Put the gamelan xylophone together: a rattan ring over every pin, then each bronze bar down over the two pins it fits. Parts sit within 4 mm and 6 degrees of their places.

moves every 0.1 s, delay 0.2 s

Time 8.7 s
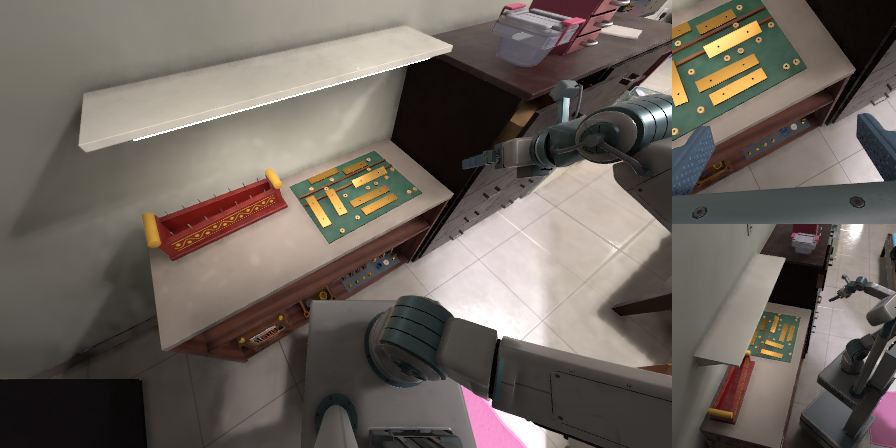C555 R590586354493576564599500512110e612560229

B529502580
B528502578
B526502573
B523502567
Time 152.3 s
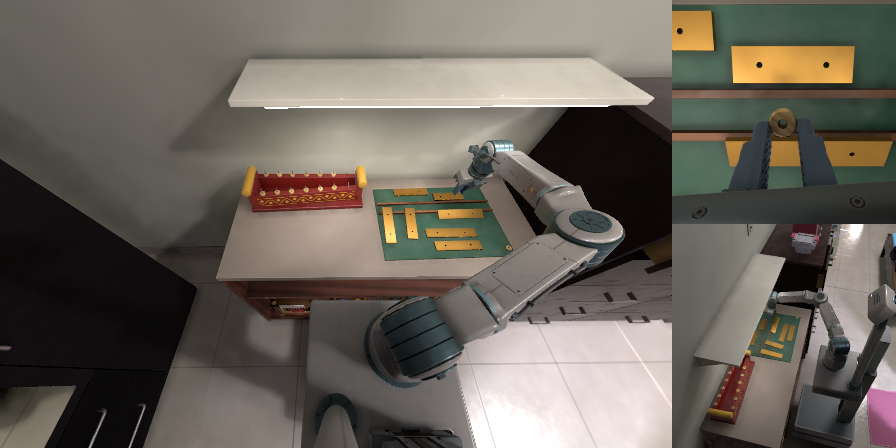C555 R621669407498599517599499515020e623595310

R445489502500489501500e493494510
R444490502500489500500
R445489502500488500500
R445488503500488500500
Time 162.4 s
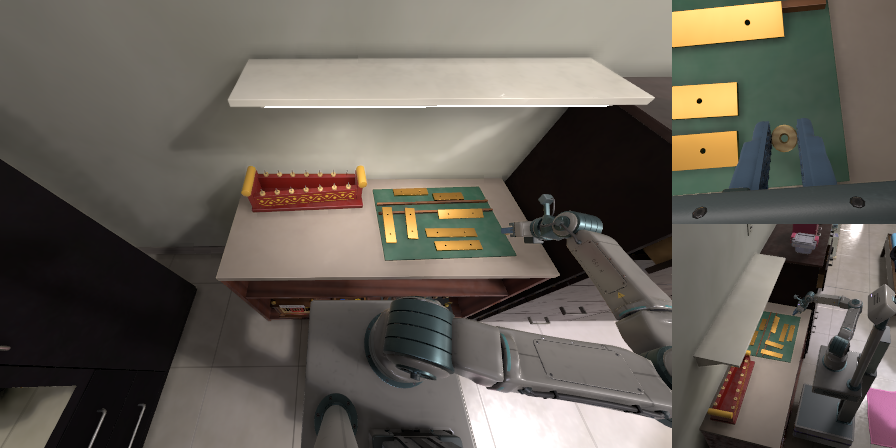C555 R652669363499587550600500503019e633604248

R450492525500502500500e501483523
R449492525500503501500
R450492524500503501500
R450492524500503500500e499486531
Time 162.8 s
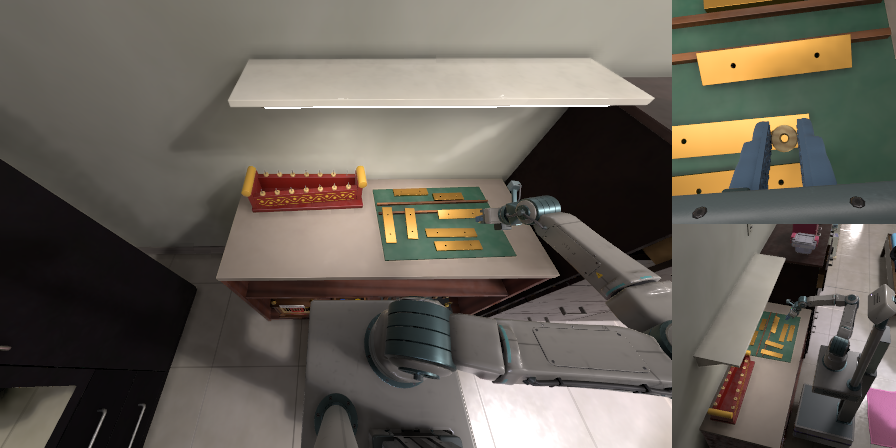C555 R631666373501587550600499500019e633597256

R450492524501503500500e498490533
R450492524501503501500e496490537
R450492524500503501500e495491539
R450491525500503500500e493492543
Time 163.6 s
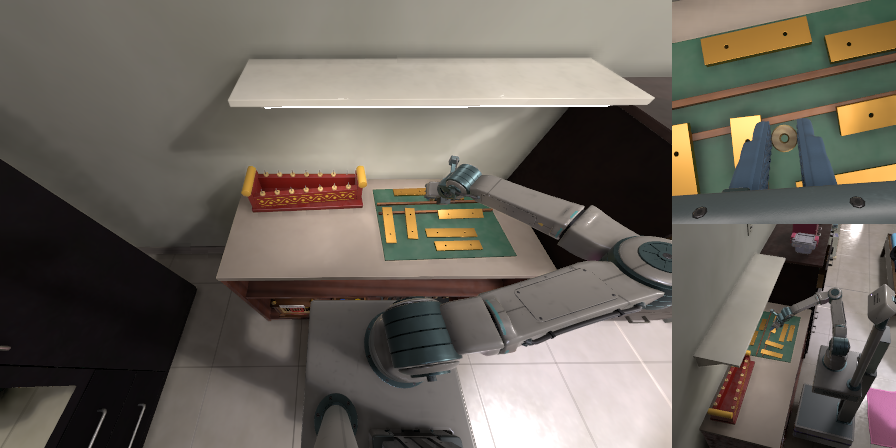C555 R588659393505587550600500490019e629587288

R450492524500503500500e478495547
R451493524500503500500e475496547
R450493524500503500500e472497546
R450494524501503500500e469498545
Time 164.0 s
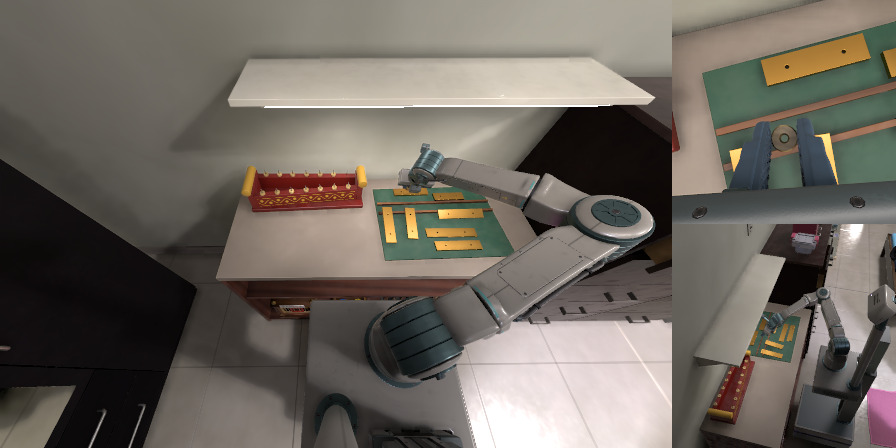C555 R567655403508587549599500485019e621584308

R450495524501503500500e467499543
R450496524e464501541
R450497524500502500500e462503539
R449498524500502501500e459503537
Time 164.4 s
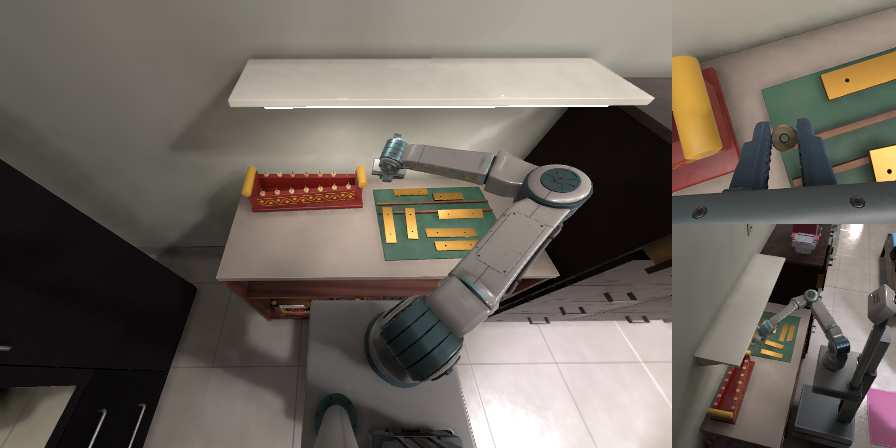C555 R545653413510586549598500481019e608584327

R449499524500502501500e457505535
R451503523e457508532
R455507522501501500500e459511528
R467511516
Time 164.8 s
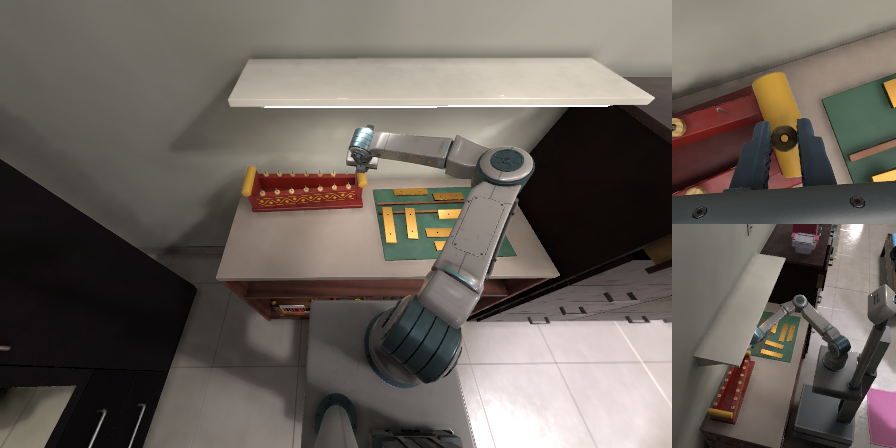C555 R524653423511587549598500478019e591585343

R480514509
R492510504500500500500
hold
hold
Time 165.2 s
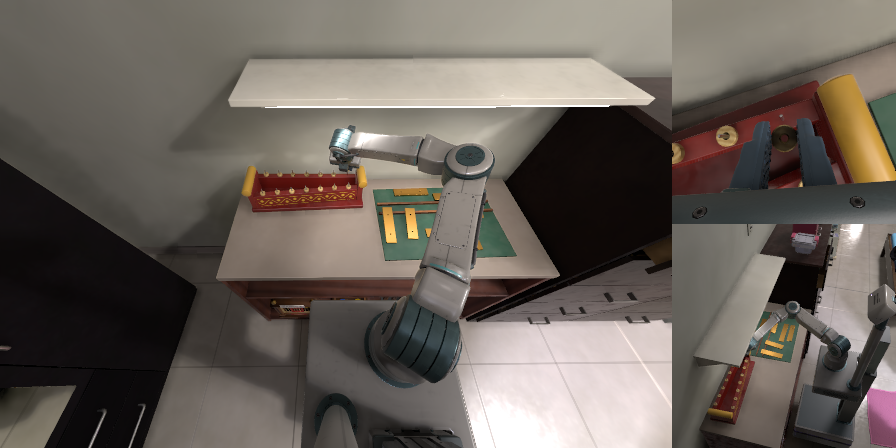C555 R511658429511586549597500477019e577590352

hold
hold
R502501506
R503503512
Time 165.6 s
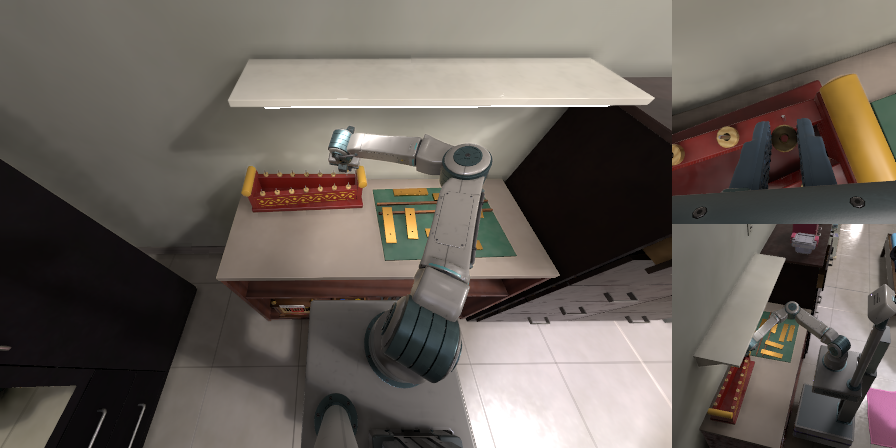C555 R511658429511587549597500477019e576590352

R503506512
R502508508
R501510504
R500512502
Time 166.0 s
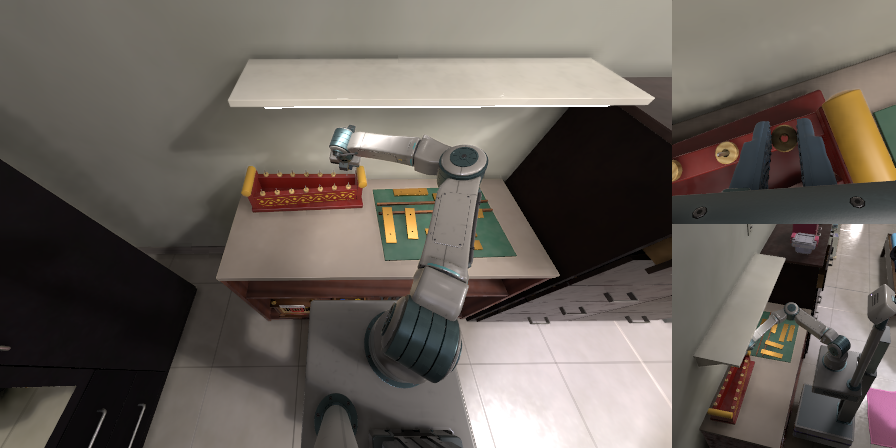C555 R512660433511587549597500477019e575592353

R500513500
R500512500
R500512500e501509501
R500511500e501509501
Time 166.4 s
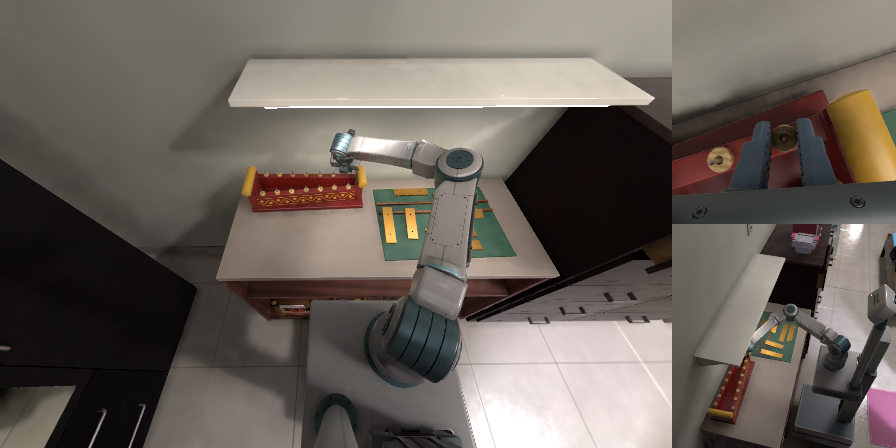C555 R512665434511587549597500477019e575594354

R501507499
hold
R500500500
hold
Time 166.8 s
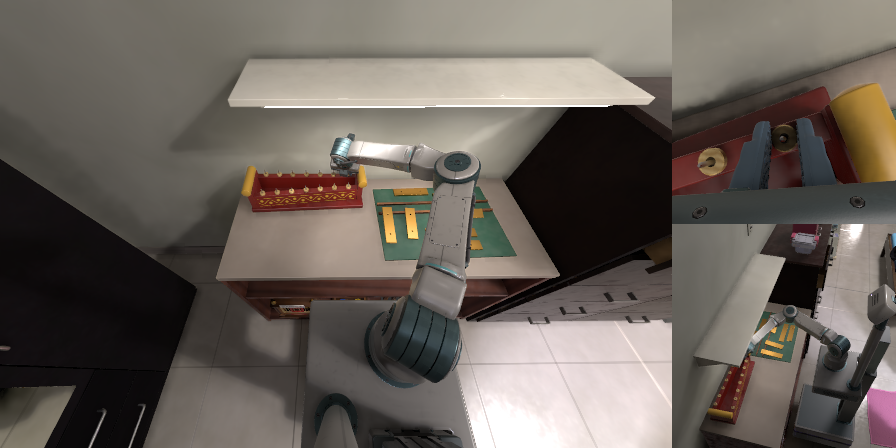C555 R512669433511587549597500477019e575597354

R500500500500500500512
hold
hold
hold
R500498500
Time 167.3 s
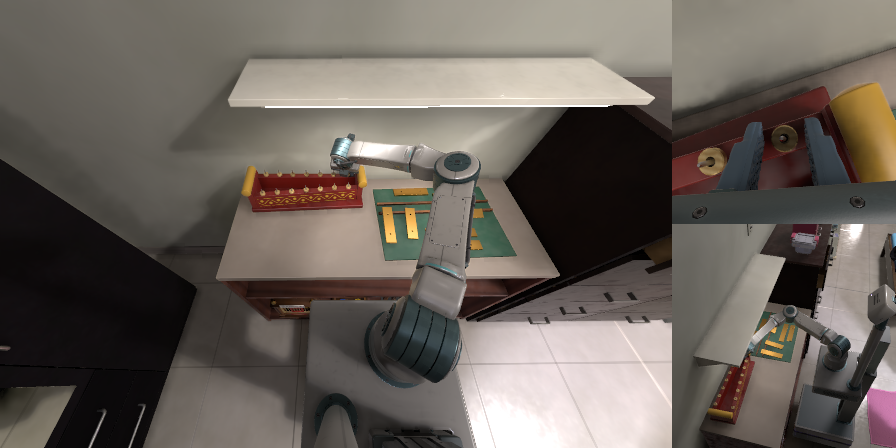C555 R512669433511587549597500477031e575597354

R500488500
R501476499
R509466494500501500500
R520463487500503500500e519478486
R534473479500507500500e528481481
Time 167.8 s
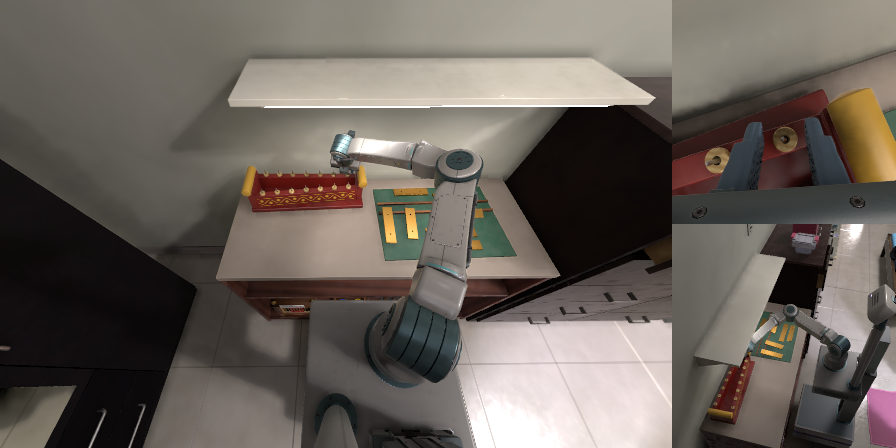C555 R513664433511586549597500477031e575594353

R544487474500512500500e532485478
R548497471499516500500e530488478
R548500470499518500500e528490478
R545502471500519500500e525492479
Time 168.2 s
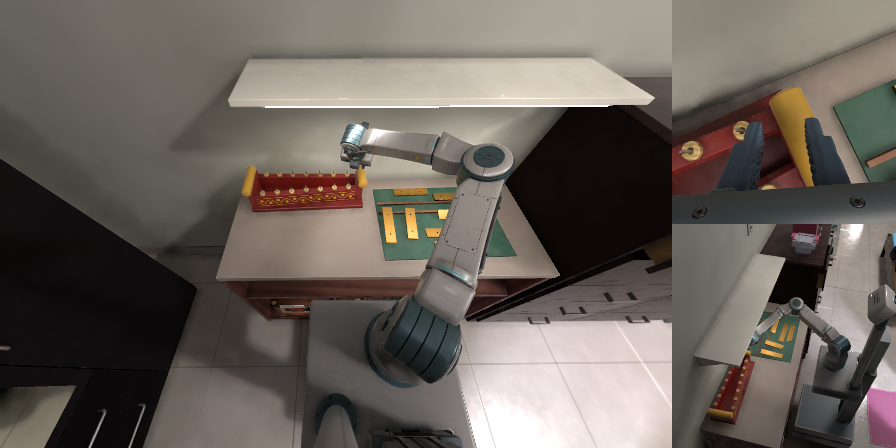C555 R525653426516586548595500468031e586586346

R543502473500519500500e521493481
R541503475500519500500e518493482
R540503475499519500516e517495483
R539504476499519500500e516498484
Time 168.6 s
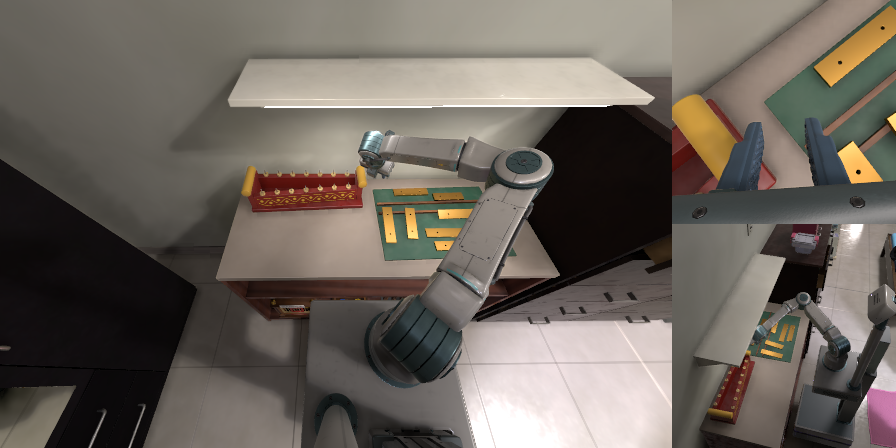C555 R545653414528586542583500444031e597582337

R538505476500520500500e515498484
R537506476500520500500e514498484
R538505476500519500500e514498483
R539506475499519500500e515499482
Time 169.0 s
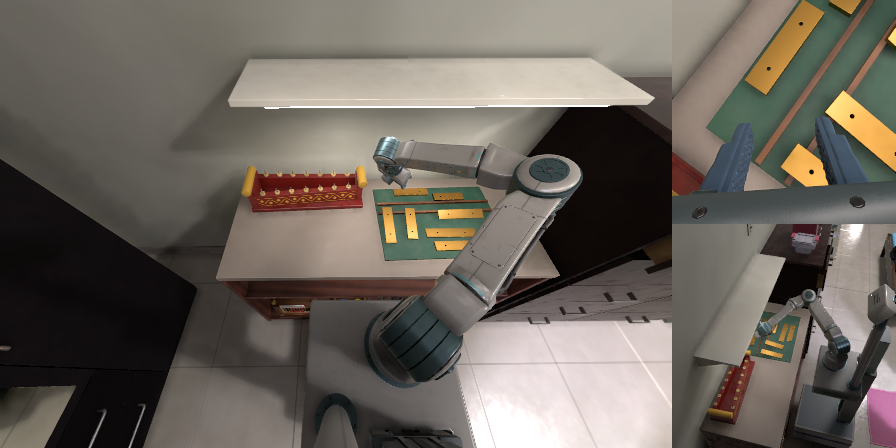C555 R562655403538587532564501423047e604581330

R539506474499519500500e515500481
R540507474500519500500e516501479
R542507473500519500500e516501477
R544507471500519500500e517502475
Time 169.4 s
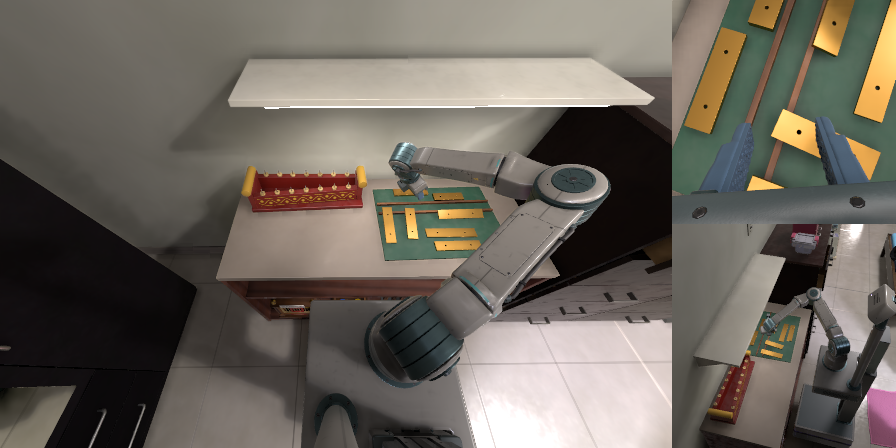C555 R578657393546587520539500408047e611580322

R546508470500518500500e517501472
R545510470500515500500e517502470
R542512473499512500500e515504473
R530515481499507500500e511507482
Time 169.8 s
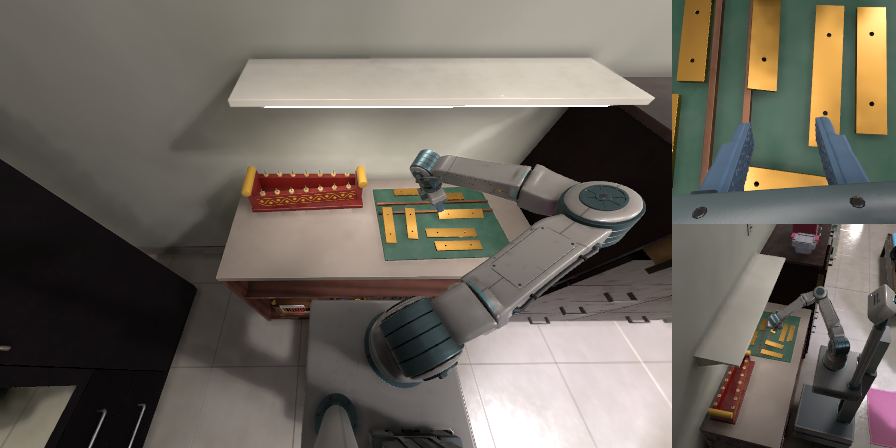C555 R597660381549587507513501401047e618581311

R517517489e507508490
R506511496e503506497
hold
R500500500
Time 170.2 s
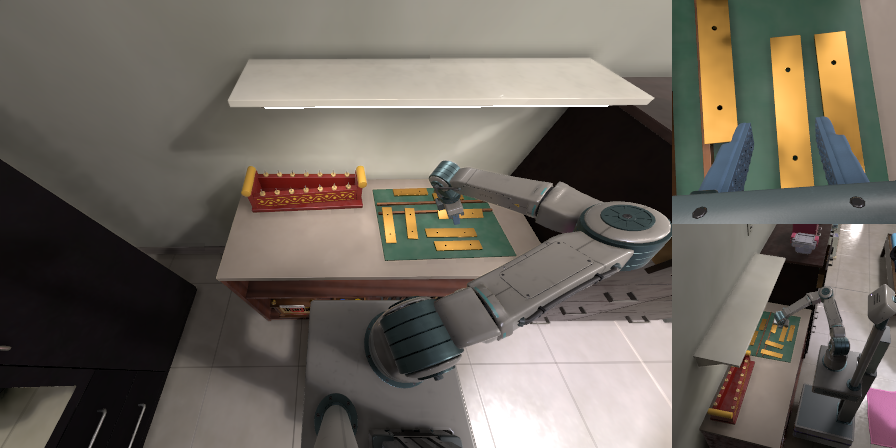C555 R610667373550587501501500400047e623583302

hold
R501501500
R504508500
R508516499
R512524498
